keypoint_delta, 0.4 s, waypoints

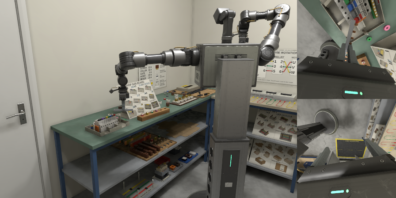R 748 104 1853, 0 100 0, 42 0 91, 110. L -190 486 1599, 0 100 0, -3 0 100, 9. Base. Camera 635, 0 25 97, 100 1 0

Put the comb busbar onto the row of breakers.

R500500500 L430499458489501487512501513 B500500500
